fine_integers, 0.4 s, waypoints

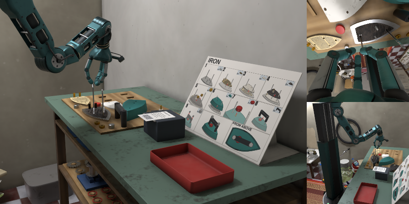R 384 268 138, -25 -6 -97, -45 -88 17, 13, tips 0 -15 153, 13 8 153, -13 7 153. Base. Camera 238 -1181 440, 26 93 -26, 96 -27 1
38392,26752,13770,29108,-7234,-3537,1338,0,-1514,15270,1316,760,15263,-1268,732,15261,0,0,0

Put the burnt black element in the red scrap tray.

38264,26723,4180,29111,-7249,-3523,1407,0,-1559,15285,1353,777,15280,-1278,791,15277,-1,-1,-3
